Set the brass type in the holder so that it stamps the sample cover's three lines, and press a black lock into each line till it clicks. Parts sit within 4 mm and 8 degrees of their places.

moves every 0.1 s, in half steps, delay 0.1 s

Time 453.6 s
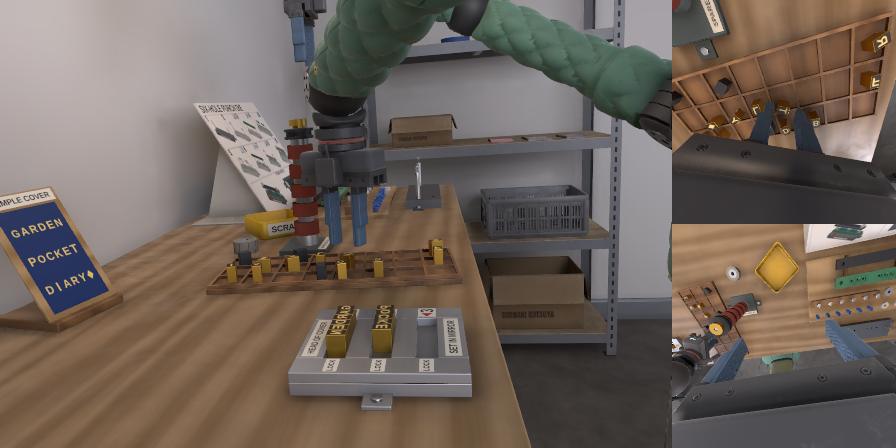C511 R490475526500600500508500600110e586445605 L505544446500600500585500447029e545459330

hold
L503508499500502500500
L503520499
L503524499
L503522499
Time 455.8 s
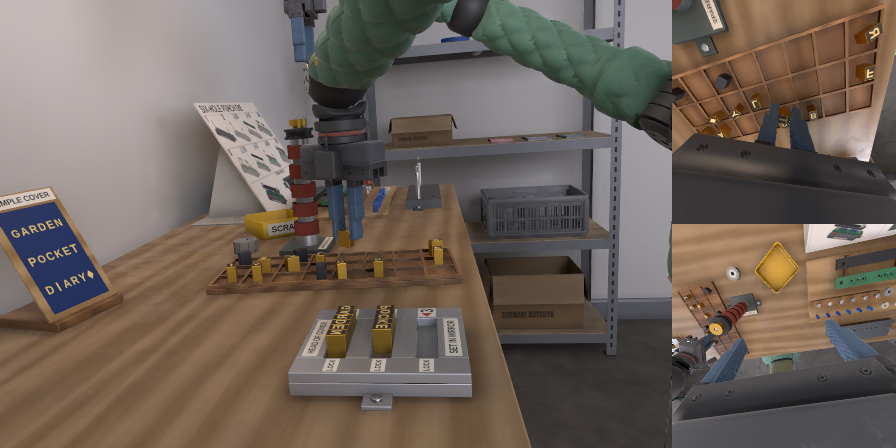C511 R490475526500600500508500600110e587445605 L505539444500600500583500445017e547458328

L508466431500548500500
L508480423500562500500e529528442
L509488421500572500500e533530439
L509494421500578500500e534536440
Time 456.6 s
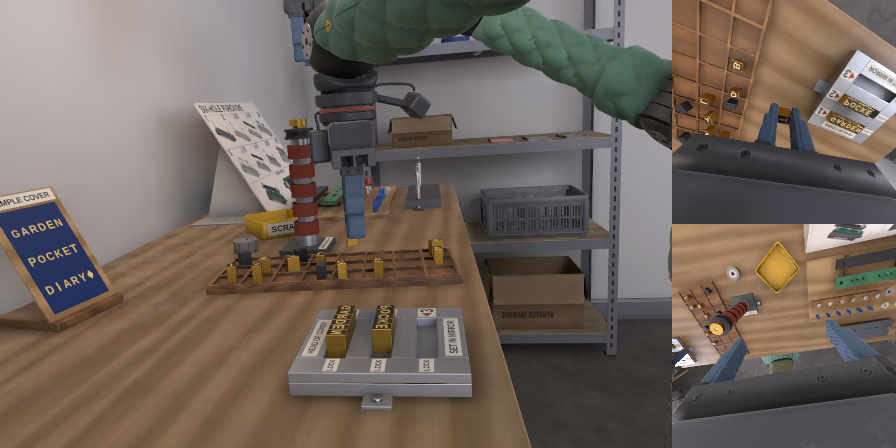C511 R490475525500600500508500600110e586445605 L508533412500600500500500400017e564468301

L508496423497582501500e539536452
L508498423497582501500e540536456
L508498423498582499500e544532456
L508498423500582500500e545532460
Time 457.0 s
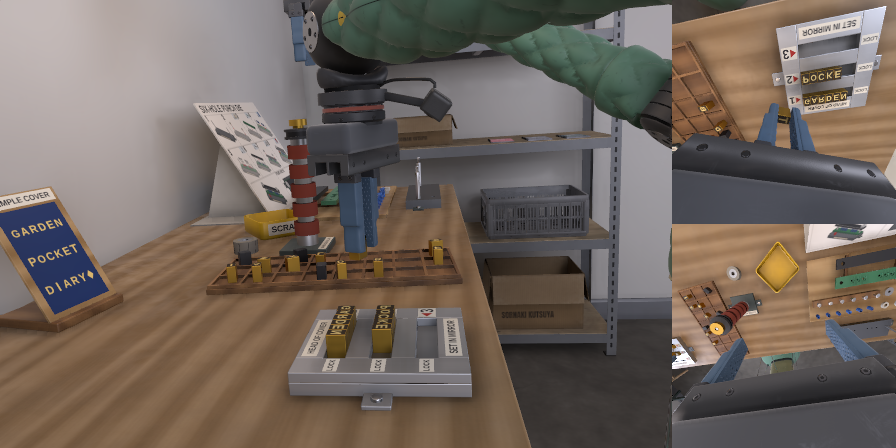C511 R490475525500600500508500600110e586445605 L509533395500600500443500418017e575476289

L508498425500580500500
L510502425498580499500
L510508425497582501500
L508514429499580502500e540528473
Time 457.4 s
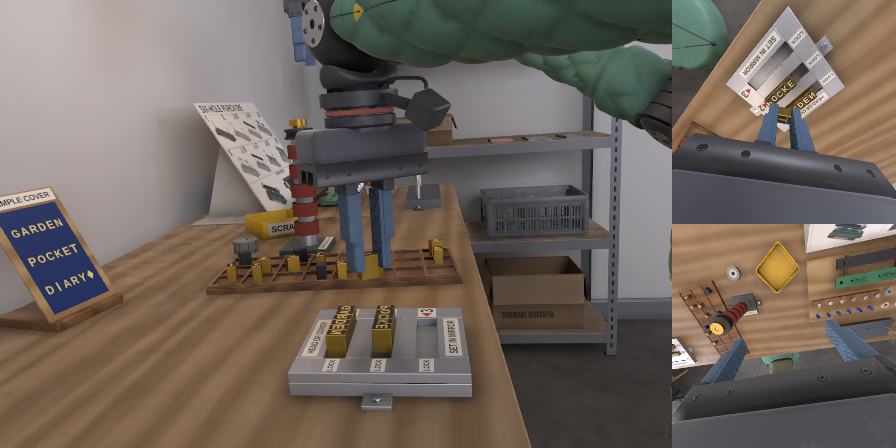C511 R490475525500600500508500600110e586445605 L511534378500600500406500465017e586483279

L507528446500568500500
L506536464498552499500
L505538485498532499500
L502530501499516502500
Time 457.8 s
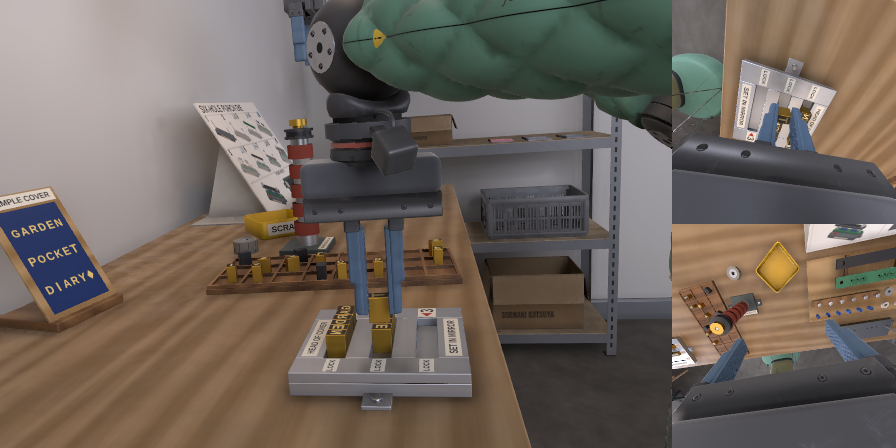C511 R490475525500600500508500600110e586445605 L512541367500600500400500509017e595489273

L503518505500506500500
L503506503500502500500
L503498503
hold
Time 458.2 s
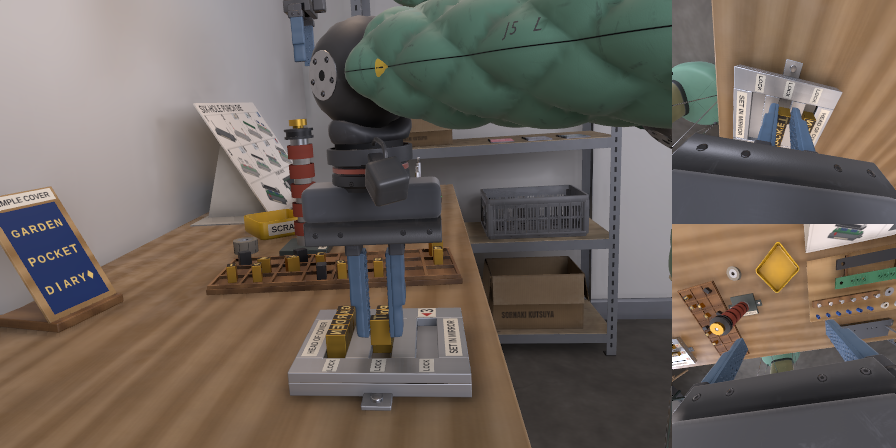C511 R490475525500600500508500600110e586445605 L512545368500600500401500514017e595491273

hold
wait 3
L503496505
hold
L501496504
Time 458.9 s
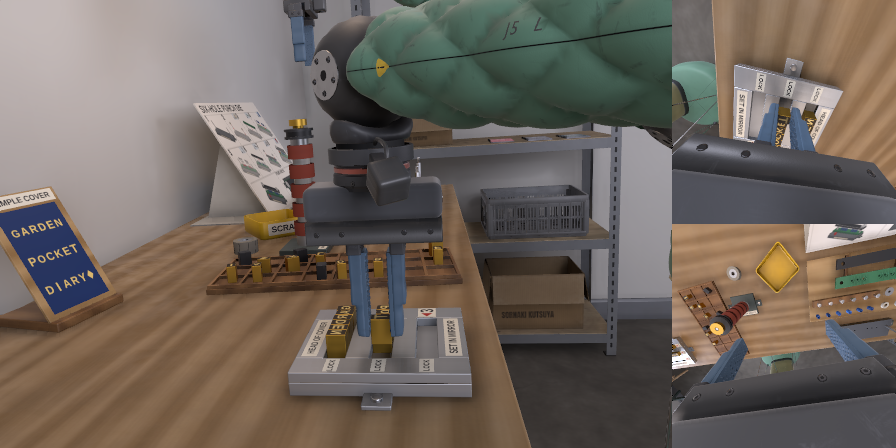C511 R490475525500600500508500600110e586445605 L512545368500600500401500514017e595491273

L501496503
hold
hold
L501500503
L503504505
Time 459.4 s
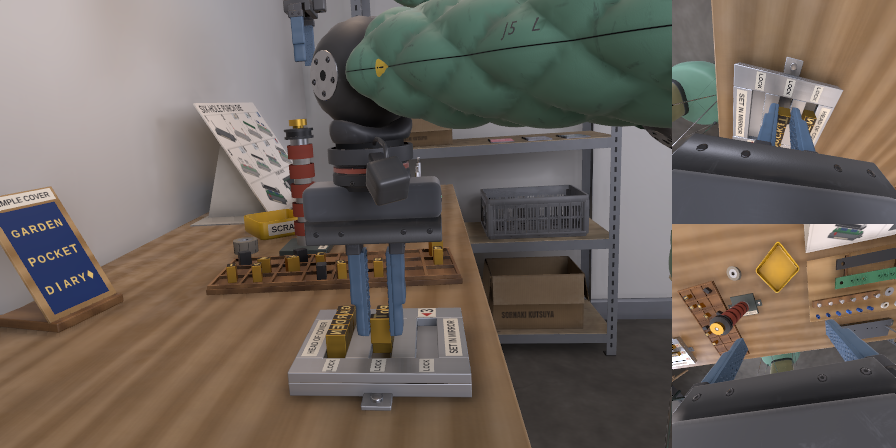C511 R490475525500600500508500600110e586445605 L512545368500600500401500514017e595491273

L503506505
L501508503
L501508503
L503508503
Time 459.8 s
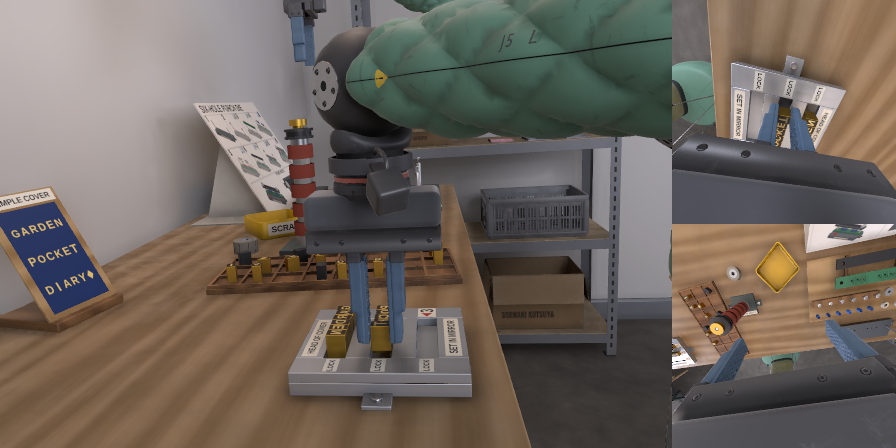C511 R490475525500600500508500600110e586445605 L512547369500600500401500514017e594492273

L503506505
hold
hold
L502496501500500500512
hold
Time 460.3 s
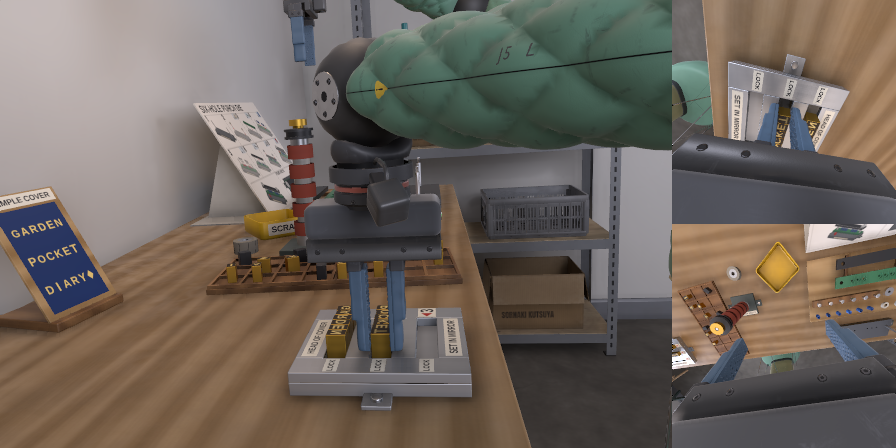C511 R490475525500600500508500600110e586445605 L512549369500600500401500514017e594492273

hold
hold
hold
hold
L503482503
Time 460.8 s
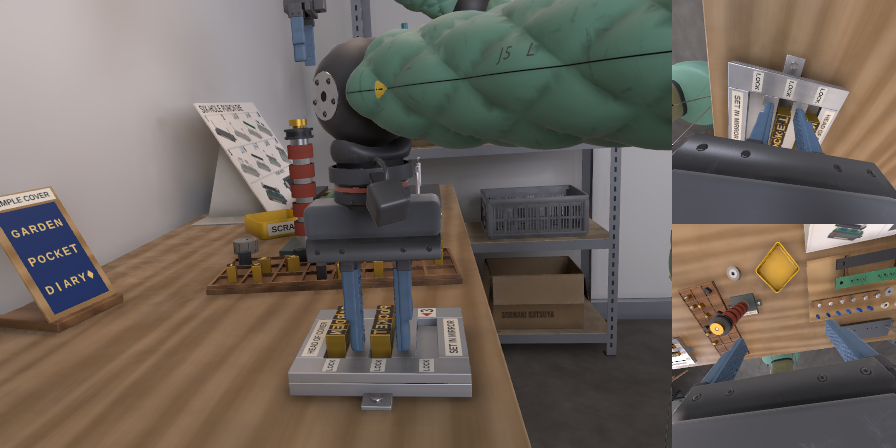C511 R490475525500600500508500600110e586445605 L512549369500600500401500514029e594492273

L503466505500498500500
L500450519500486500500e478472516
L498442537500470500500
L493450565500452500500
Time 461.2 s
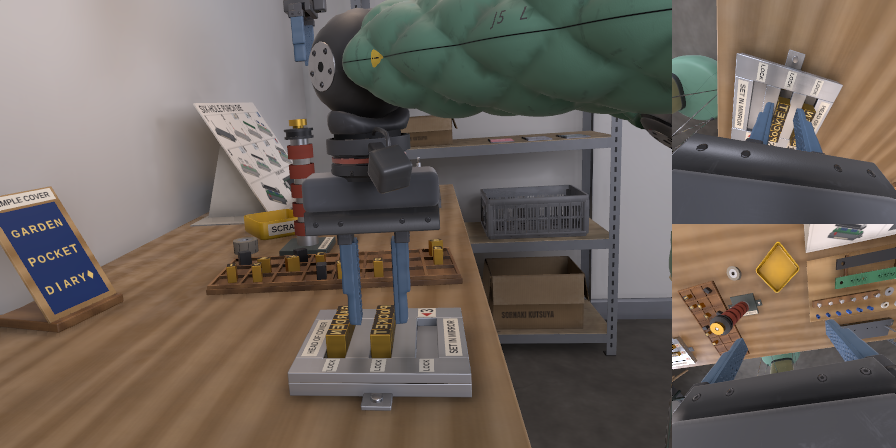C511 R490475525500600500508500600110e586445605 L511540373500600500400500502029e591487275

L490470587500438500500
L488486601500426500500e417460561
L489492604500420500500e418460566
L490494608500414500500e415462573
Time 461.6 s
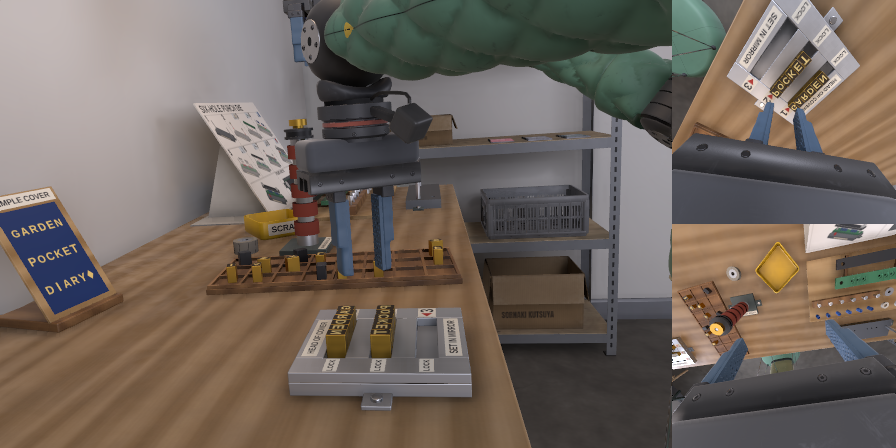C511 R490475525500600500508500600110e586445605 L509536390500600500409500459029e581482283

L490498606500414500500e418464576
L488498608502416501500e421464581
L488496606502416501500e426464585
L490498602500416500500
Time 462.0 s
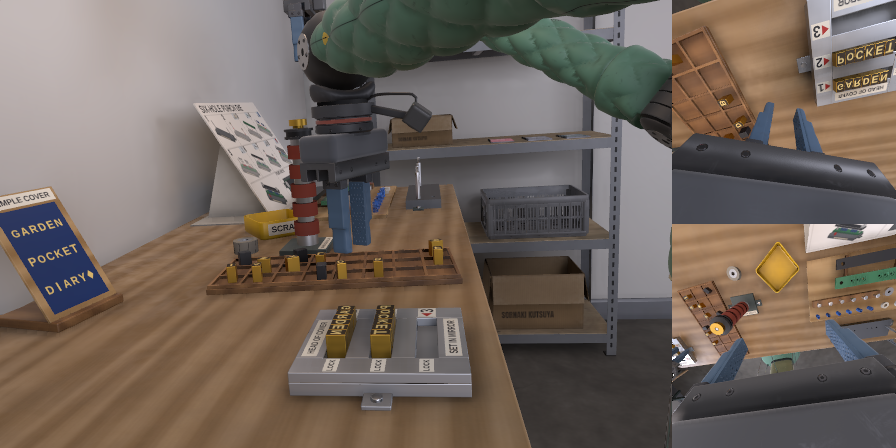C511 R490475525500600500508500600110e586445605 L506536416500600500457500410029e561470303

L491502598499418502500
L493510586501430503500
L493518565502448501500e454494563
L496526537502468501500e470500541
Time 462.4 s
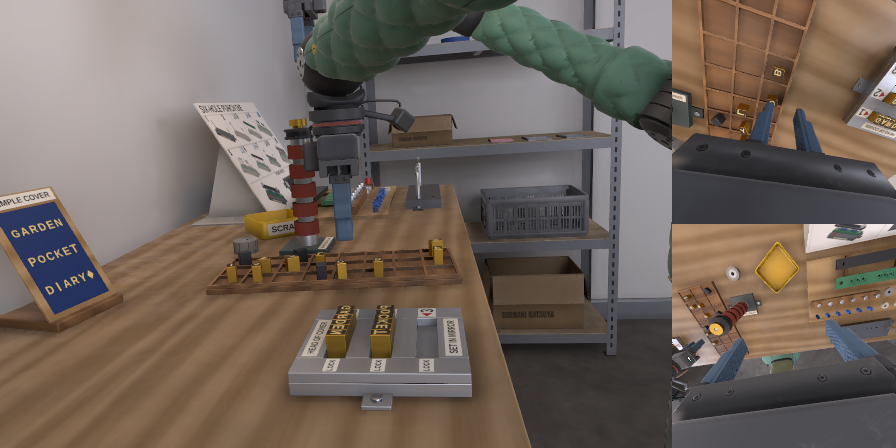C511 R490475526500600500508500600110e586445605 L504538433500600499503499400029e552466315

L500526513502484501500
L502518501502494501500
L501508496
hold
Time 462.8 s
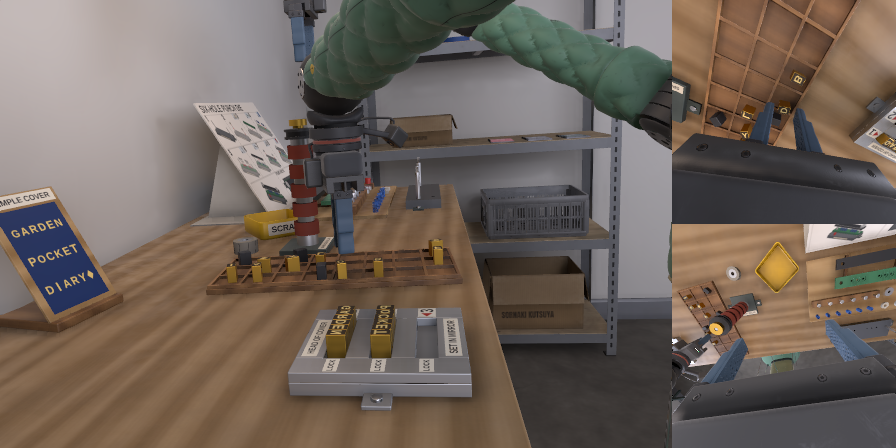C511 R490475526500600500508500600110e587445605 L504543436500600500514500401029e549466320

L503498499500500500500
hold
hold
hold
hold
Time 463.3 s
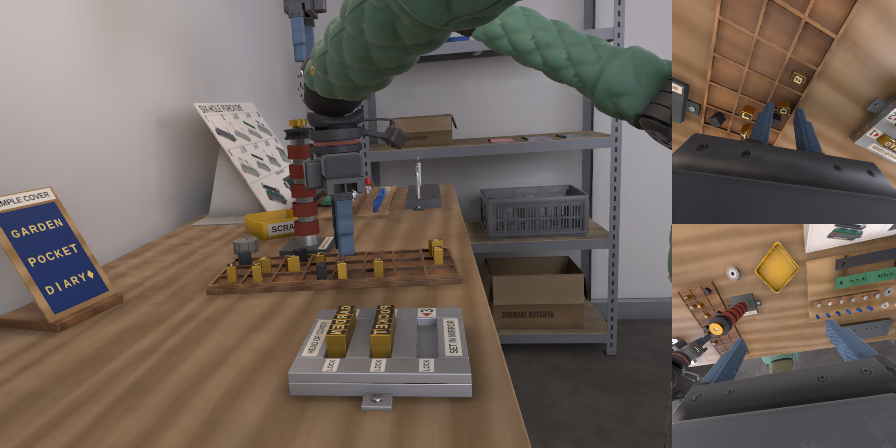C511 R490475526500600500508500600110e587445605 L504543436500600500514500401029e549466320

hold
L501498496
hold
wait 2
L503508499
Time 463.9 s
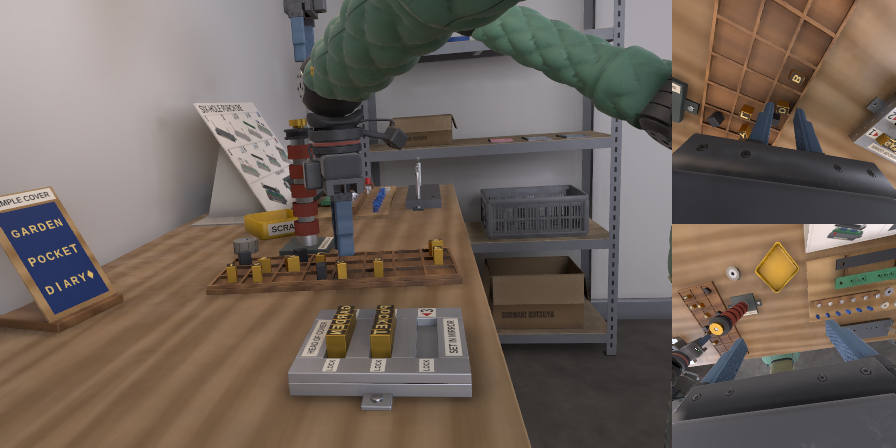C511 R490475526500600500508500600110e586445605 L504543435500600500514500401029e549467319

L503520499500502500500
L503526499
L502522501
L503514499
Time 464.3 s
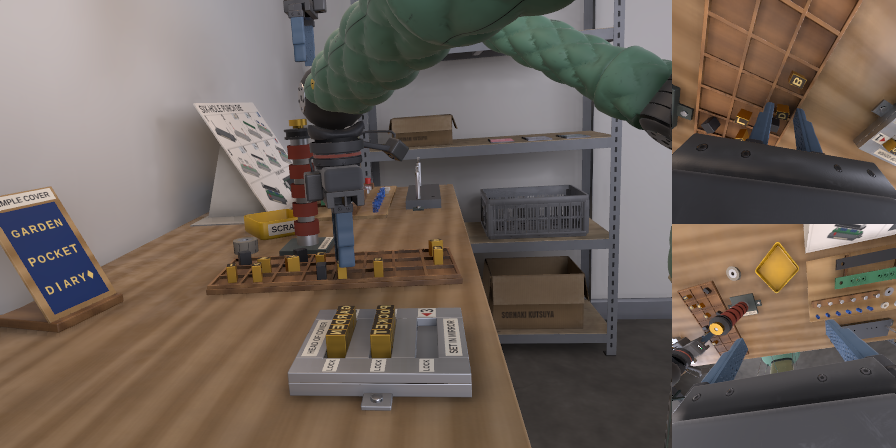C511 R490475526500600500508500600110e586445605 L504549436500600500513500401029e548469319

L503506499
hold
hold
L502498501500500500471
hold
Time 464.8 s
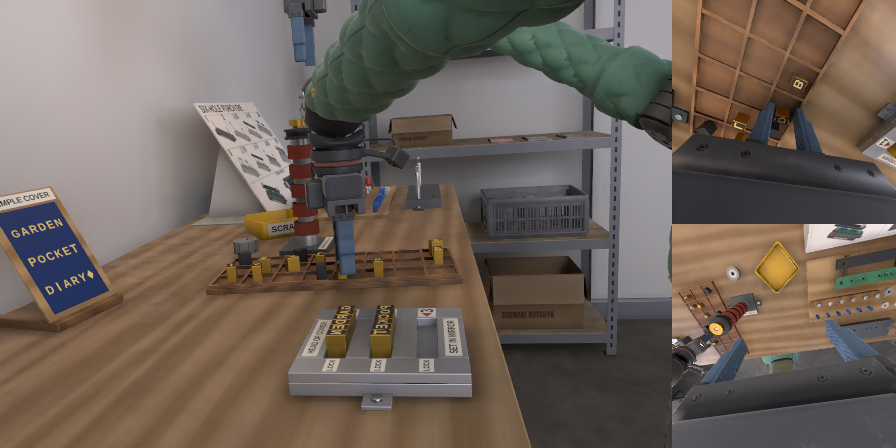C511 R490475526500600500508500600110e587445605 L504550435500600500513500401029e548470319

hold
hold
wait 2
L503482499
L503464497e501490504
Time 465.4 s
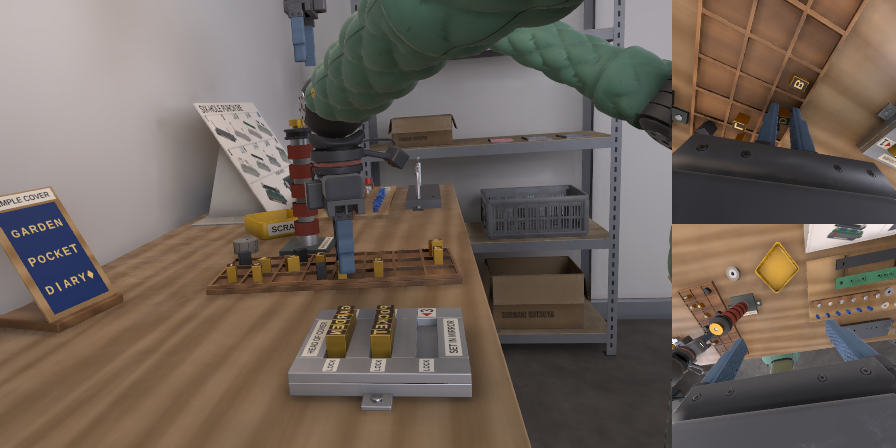C511 R490475526500600500508500600110e586445605 L504550436500600500513500401017e548470320

L504446493e509478499
L507438485500502500500
L515440467500514500500
L522448446500530500500
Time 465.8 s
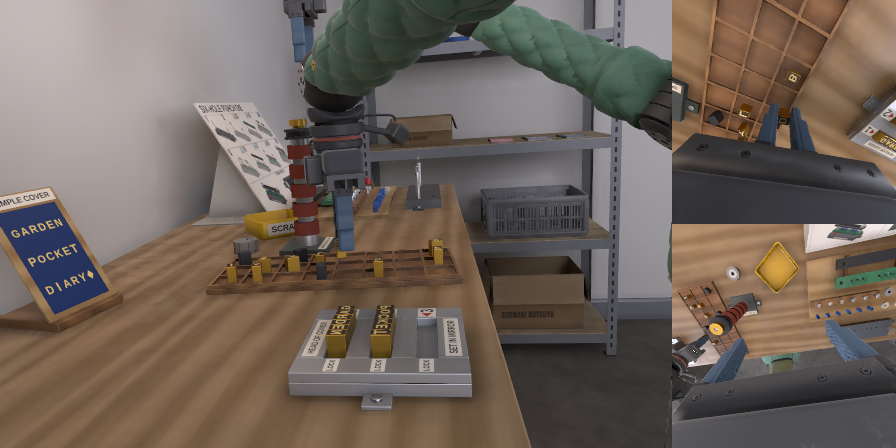C511 R490475526500600500508500600110e587445605 L504540434500600500513500401017e551465318

L527466429500548500500
L531484420500562500500e543528438
L533496418500574500500e548530436
L533496418498582499500e548538436
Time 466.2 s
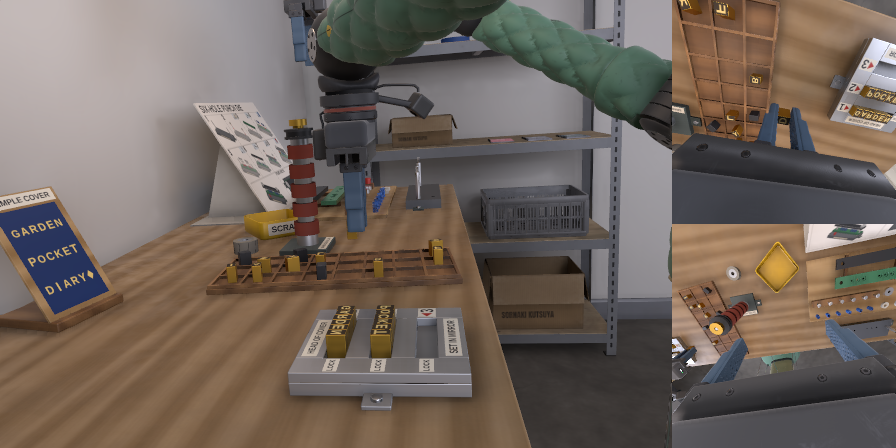C511 R490475526500600500508500600110e586445605 L509533420500600500480500402017e560468305

L532498420498584499500e549540440
L531498420498582499500e553538442
L531498420500584500500e556538445
L531498420500584500500e557540449
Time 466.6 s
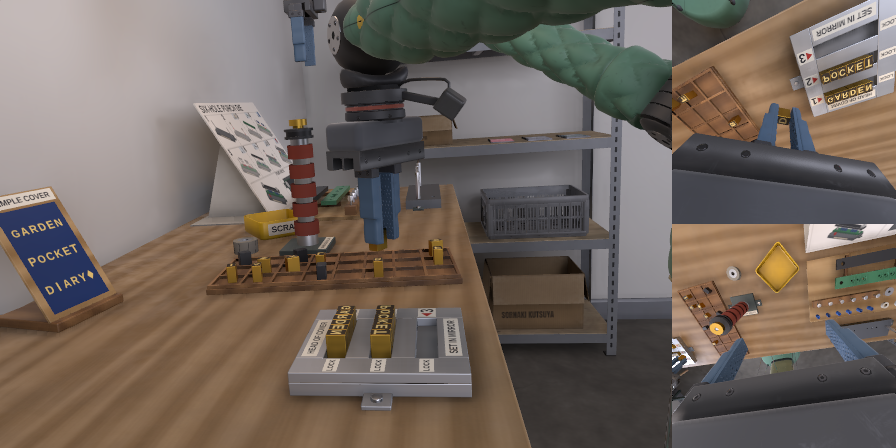C511 R490475525500600500508500600110e586445605 L516533403500600500427500431017e573475290

L530504421498584499500e559538450
L530514428497582501500e554538459
L524530447497568501500e540536469
L515542467498550499500e521530482
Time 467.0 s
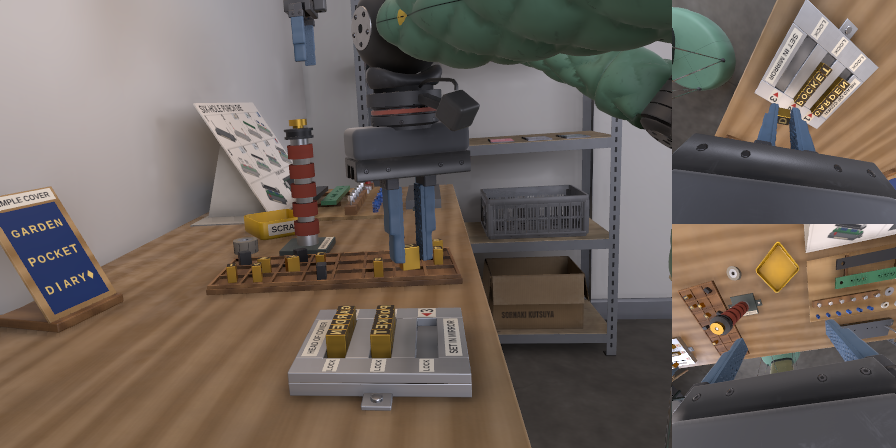C511 R490475525500600500508500600110e586445605 L522536384499600500400499492017e590486276

L508540488500532500500
L504530501500518500500
L504518506
L503506505
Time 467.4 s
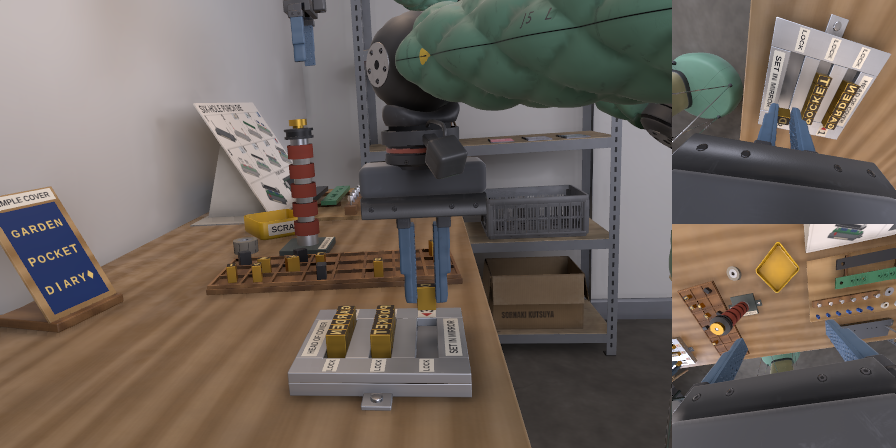C511 R490475525500600500508500600110e586445605 L524544381500600500401500514017e591489275

L503500503
hold
hold
hold
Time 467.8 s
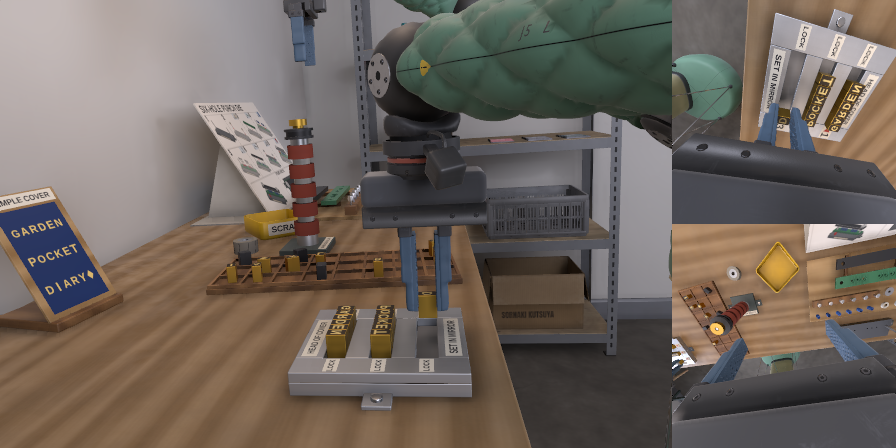C511 R490475525500600500508500600110e586445605 L524545382500600500401500513017e591489275

hold
hold
L501496504
hold
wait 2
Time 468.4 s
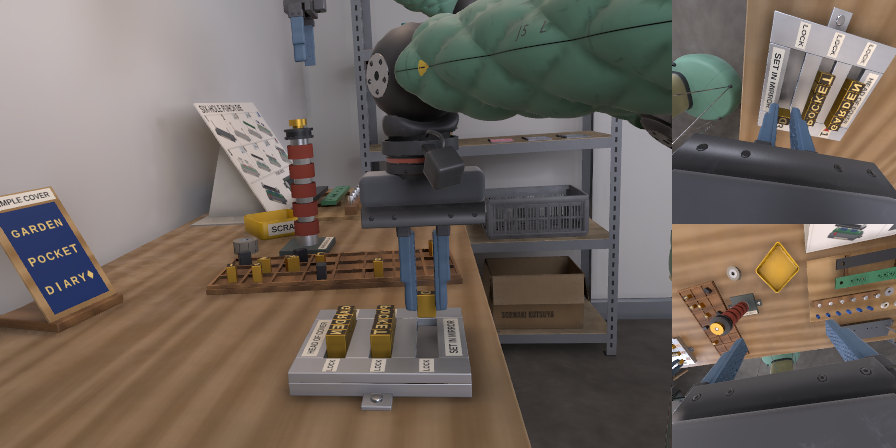C511 R490475525500600500508500600110e586445605 L524545382500600500401500513017e591489275

L503498503
L503502505
L503506505
L503508505
L503508503
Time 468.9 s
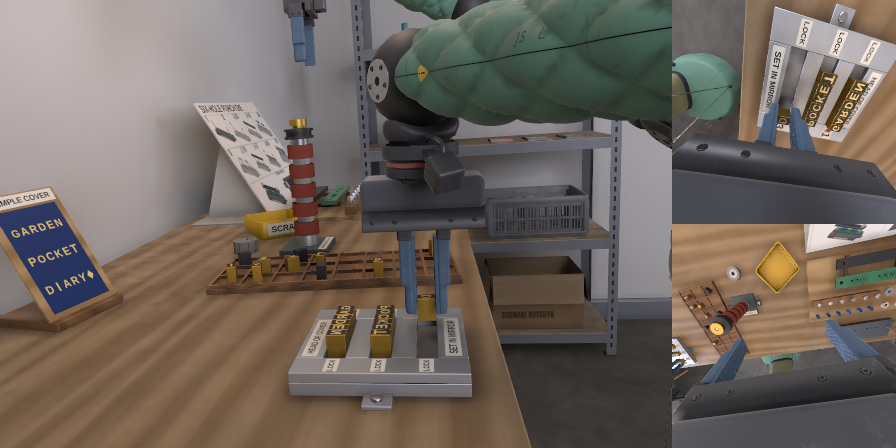C511 R490475525500600500508500600110e586445605 L524546383500600500401500513017e590489275

L503508503
L503508505
L503504505500502500500
hold
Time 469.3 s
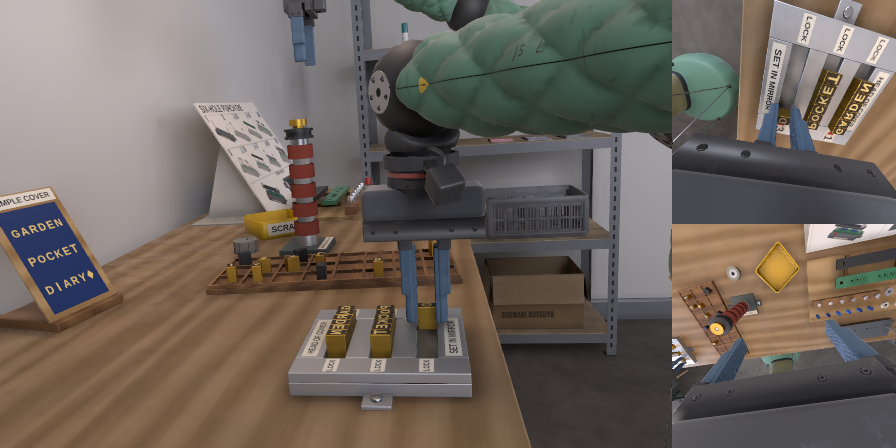C511 R490475525500600500508500600110e586445605 L524549383500600500401500514017e590490276

hold
L502498501500500500512
hold
hold
L501496503
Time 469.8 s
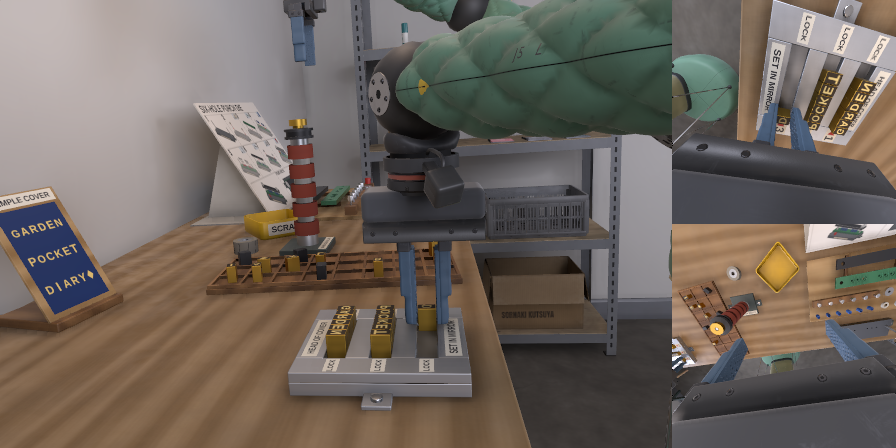C511 R490475525500600500508500600110e586445605 L524549383500600500401500514029e590490276

hold
hold
L504482501
L501464504500502500500
L486448517500512500500e475474517
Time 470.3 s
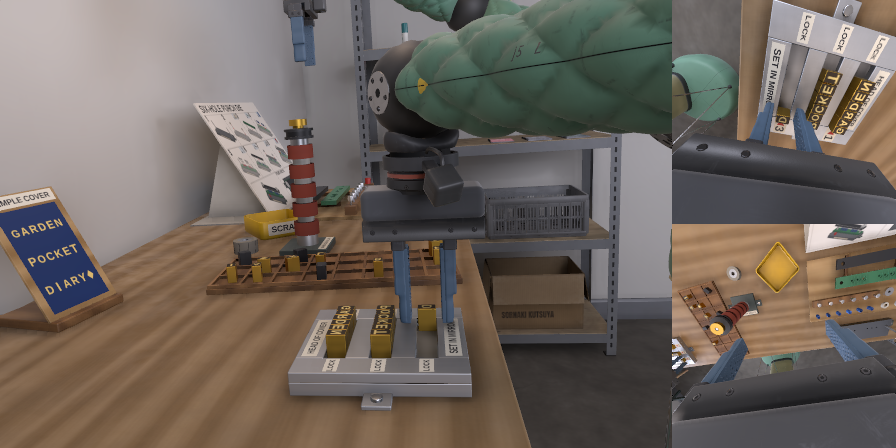C511 R490475525500600500508500600110e586445605 L524548383500600500401500514029e590490276

L468440534500526500500
L441450559500538500500
L422472578500548500500
L410488588500554500500e392474587
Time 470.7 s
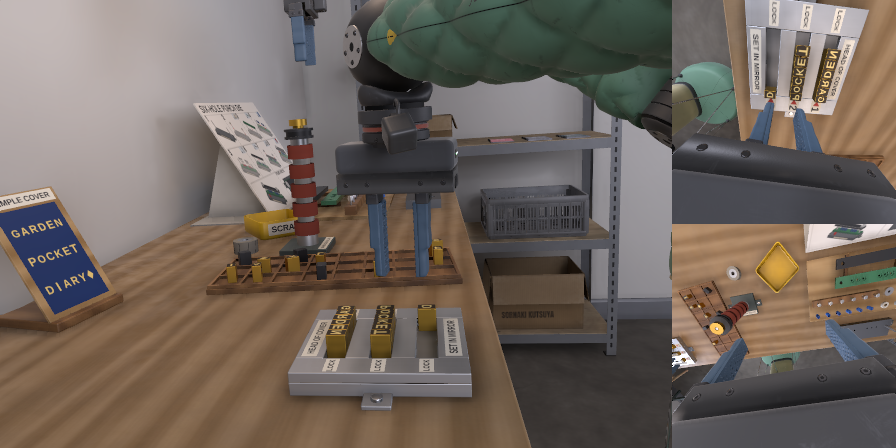C511 R491475525500600500508500600110e586445605 L517537390500600500405500531029e581484282

L405494591499554502500e397478590
L405494591499556502500e399486597
L407496592499556502500e401498602
L404496595499558502500e406498606
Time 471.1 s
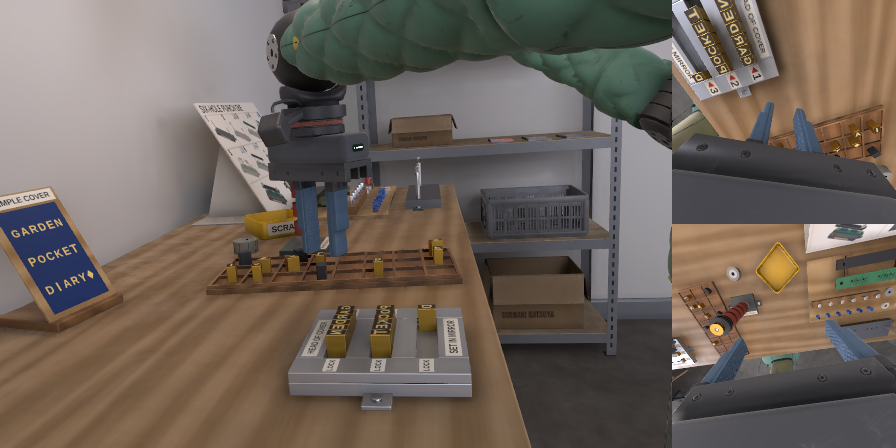C511 R490475525500600500508500600110e586445605 L494536411501600500429501570029e556478306

L402498592501556503500e411506610
L406500589502556501500e421510607
L414504581502556501500e428516605
L429510567501550503500e444518589
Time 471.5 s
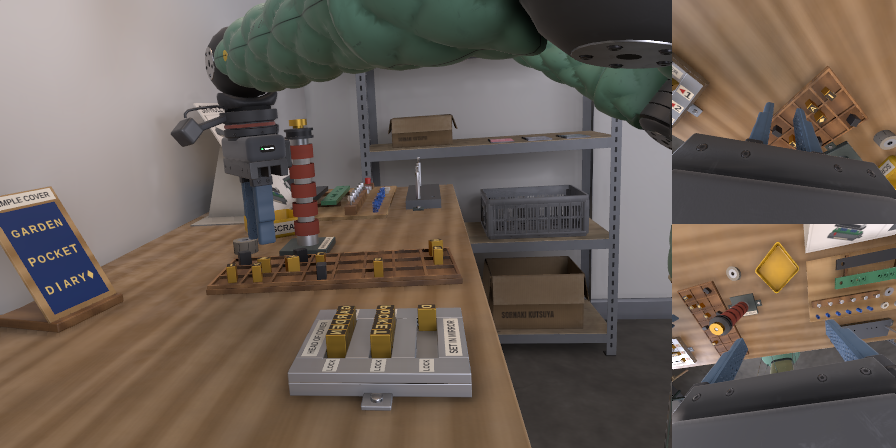C511 R490475526500600500508500600110e586445605 L476536429501600500459500591029e543478322

L443518553501542503500
L468524527499526502500
L489526509499516502500
L499520497
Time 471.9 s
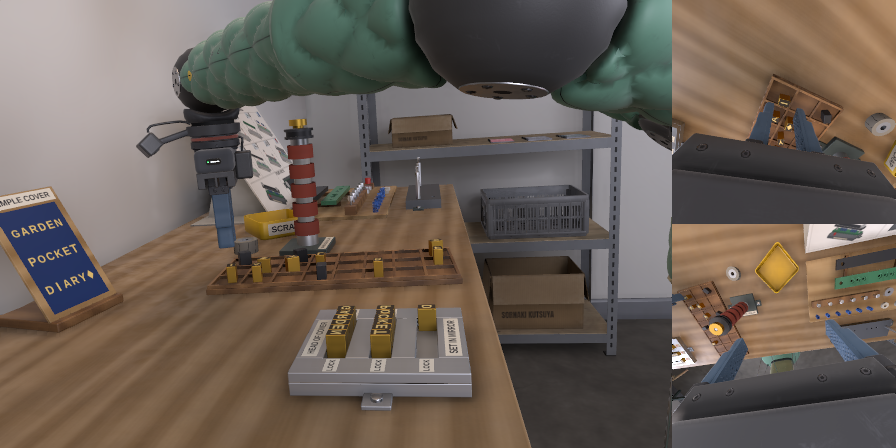C511 R490475526500600500508500600110e587445605 L463540441501600500488500599029e535481336

L501510496
hold
hold
hold
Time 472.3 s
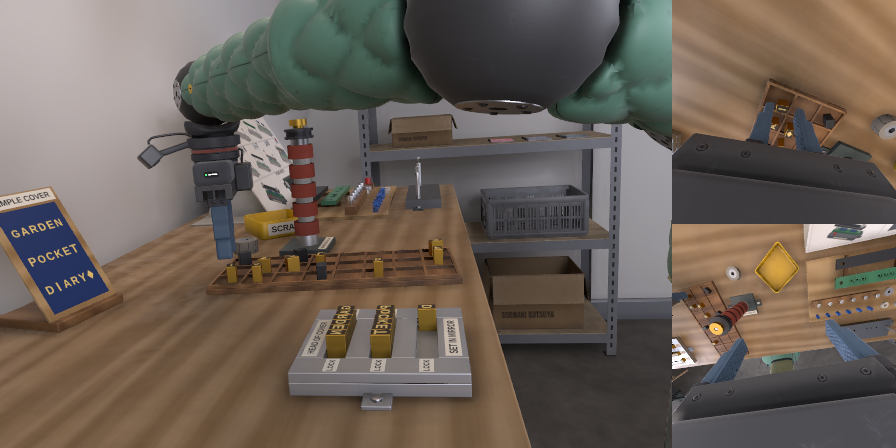C511 R490475526500600500508500600110e587445605 L463543441500600500491500600029e534483336

hold
hold
L504498495
L502498494
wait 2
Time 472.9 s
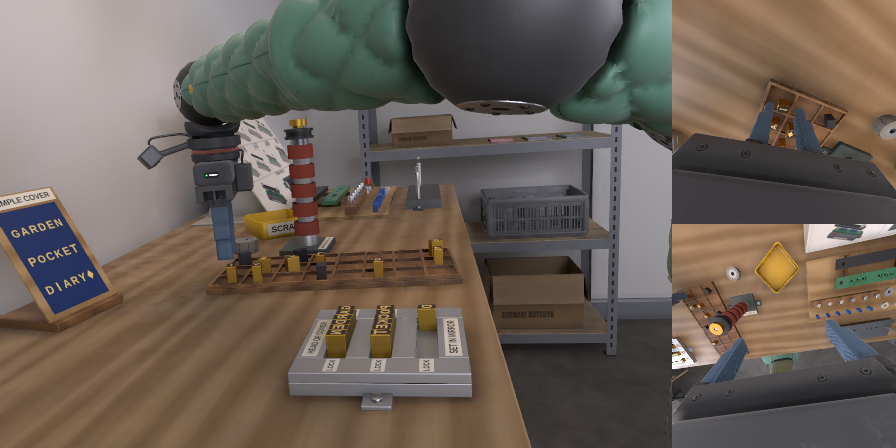C511 R490475526500600500508500600110e587445605 L463543440500600500491500600029e534483336

hold
L503508499
L503520499
L503524497
L501522498
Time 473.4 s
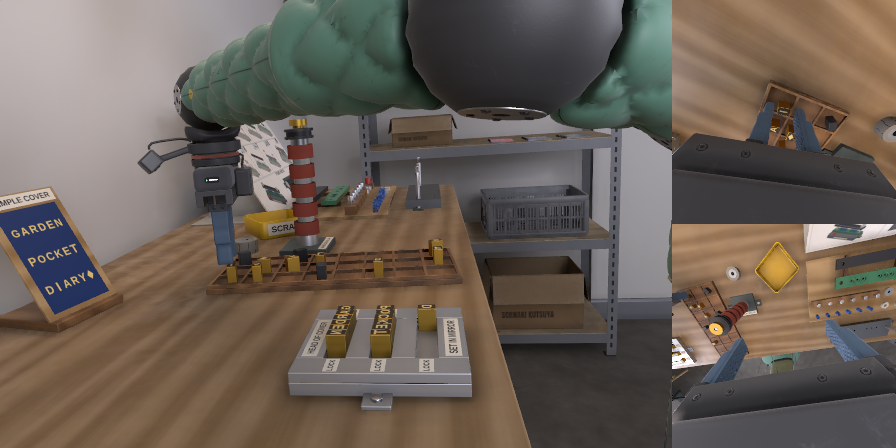C511 R490475526500600500508500600110e587445605 L463546441500600500491500600029e534485335

L501516498
L503508499
hold
hold
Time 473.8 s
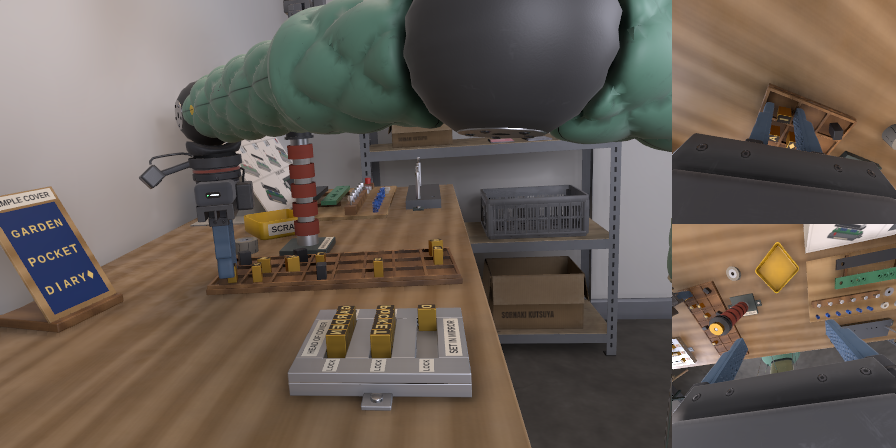C511 R490475526500600500508500600110e587445605 L463550440500600500491500600029e534486335

L500496500502498501471
Le494502511
L503496499500500500500
hold
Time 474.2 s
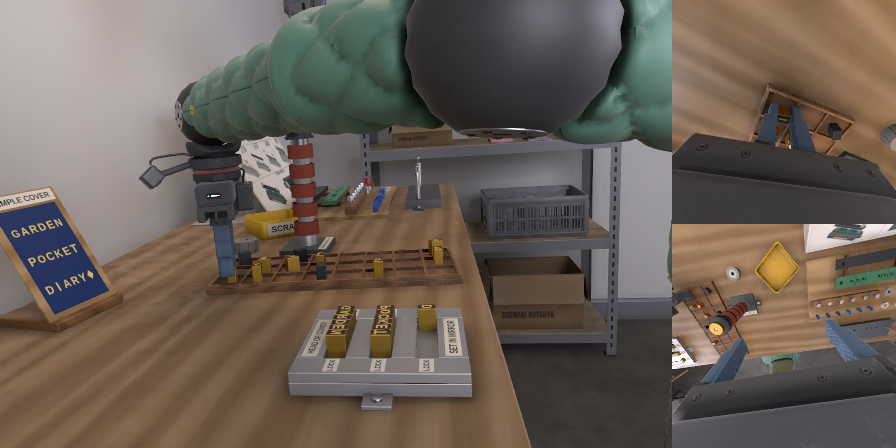C511 R490475526500600500508500600110e587445605 L463550440500600501490499599017e534485335

hold
hold
L501482498
L503464497
L512442489
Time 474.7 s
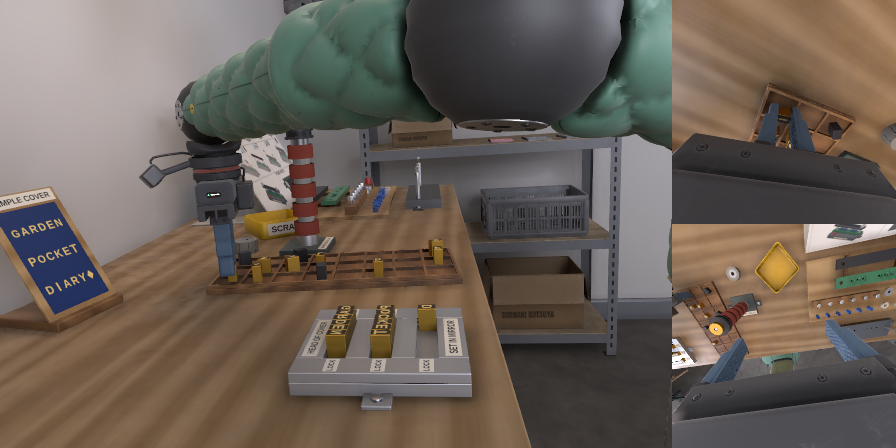C511 R490475526500600500508500600110e587445605 L463549440500600500490500599017e534485335

L525432476500498500500e514478483
L547434452500486500500e528474459
L571450433500474500500e543482434
L582472417500462500500e552496418
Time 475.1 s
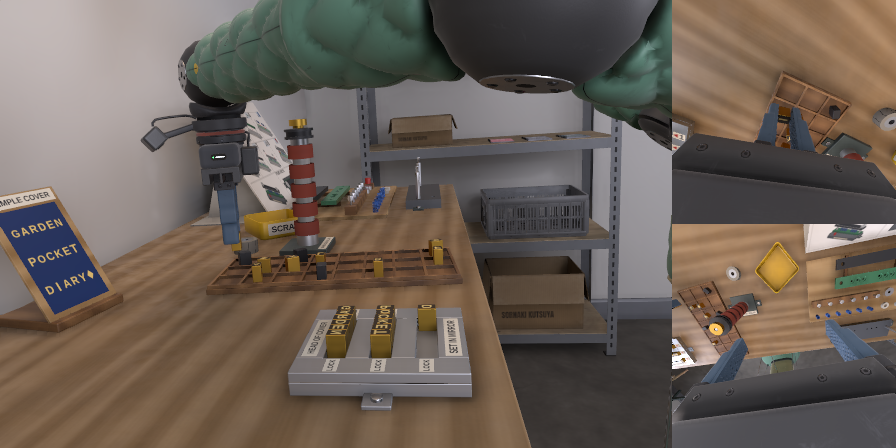C511 R490475526500600500508500600110e587445605 L470535433500600500483500599017e542478324

L586490410501454498500e557504416
L589498407501446498500e564506414
L591500410501444498500e570510414
L591498410501444498500e573512419
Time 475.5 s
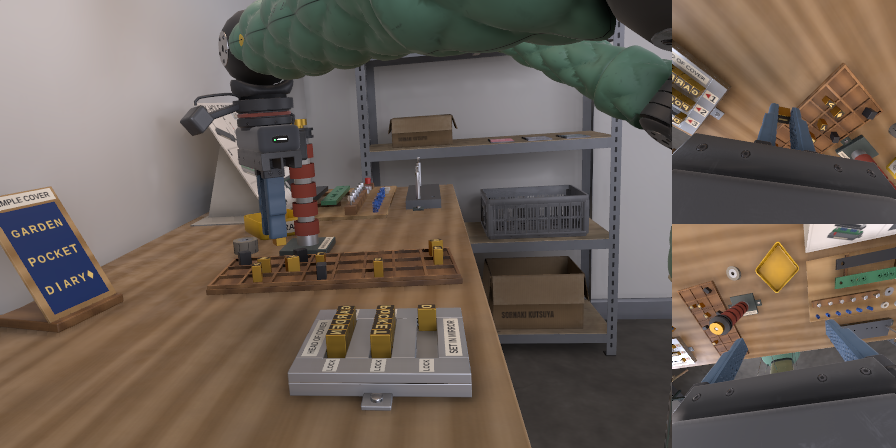C511 R490475526500600500508500600110e587445605 L486533417499600500455499589017e553478309

L591498408499442497500e579514419
L589498409499442497500e582516424
L588500411501444498500
L585506414501444498500
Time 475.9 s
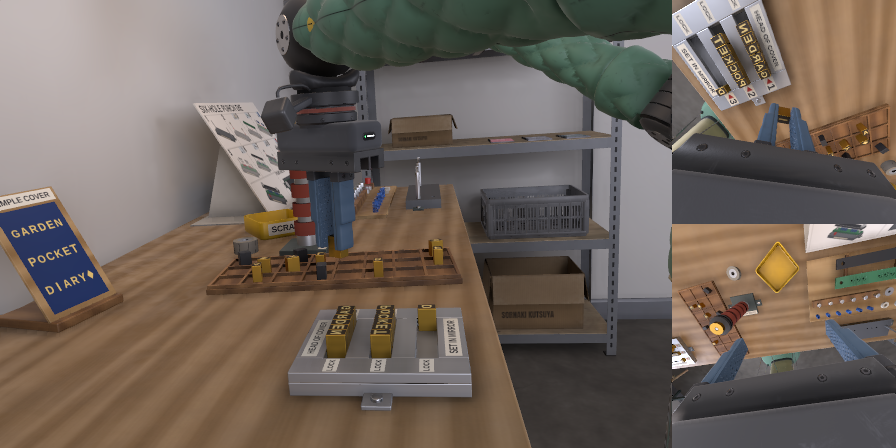C511 R490475525500600500508500600110e586445605 L504533397499600500422499563017e572480290

L579516419501444498500
L565530437499450497500
L547542459498458499500
L525540483498472499500e516514489
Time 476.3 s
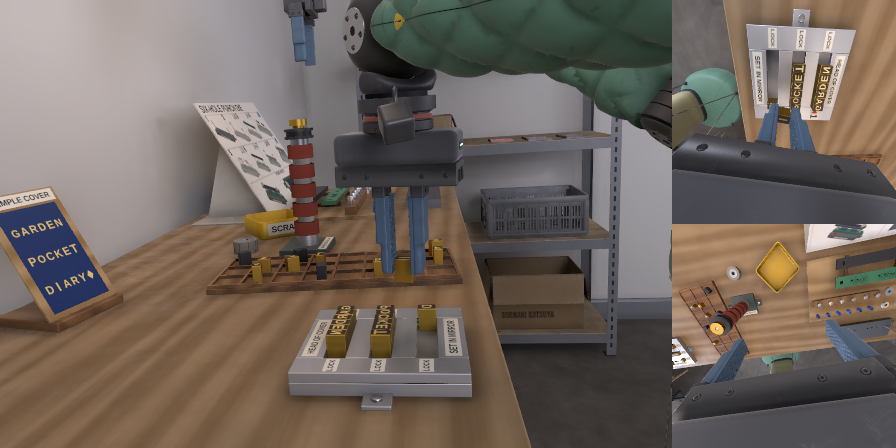C511 R491475525500600500508500600110e586445605 L521538380500600501403500525017e593489274

L511532499500484500500
L503518505500492500500
L503508505
hold
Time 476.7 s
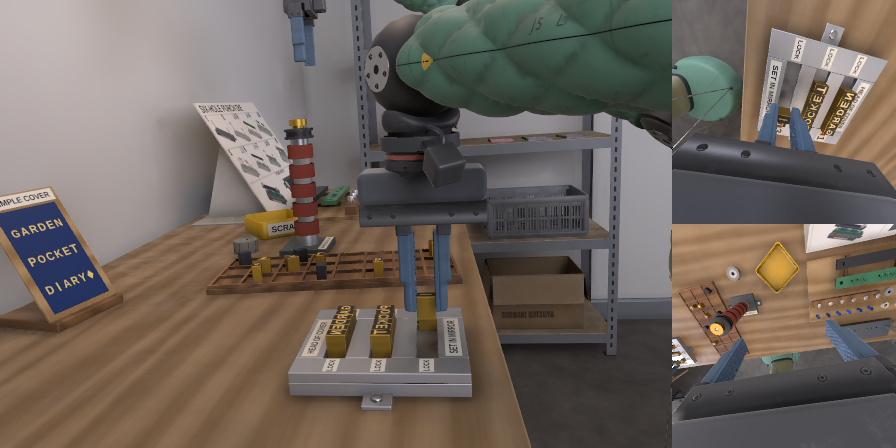C511 R490475525500600500508500600110e586445605 L523544379500600500401500514017e594490274

hold
L502496501
hold
hold
hold
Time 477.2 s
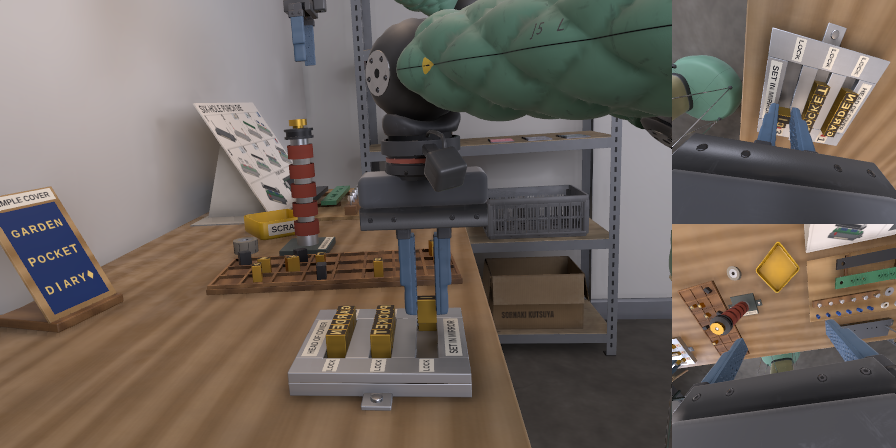C511 R490475525500600500508500600110e586445605 L523545379500600500401500514017e594490274

L503496505
L502496507
hold
hold
hold
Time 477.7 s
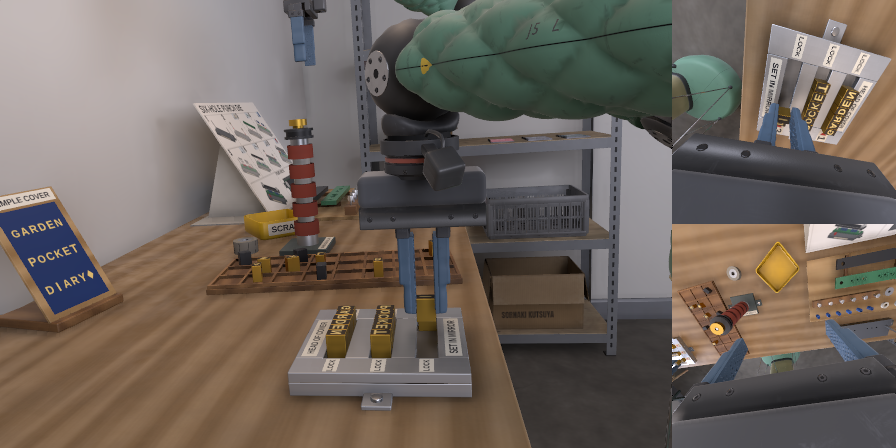C511 R490475525500600500508500600110e586445605 L523545379500600500401500514017e593490274

L501498503
L503504505
L503508505
L503508503
L504506501
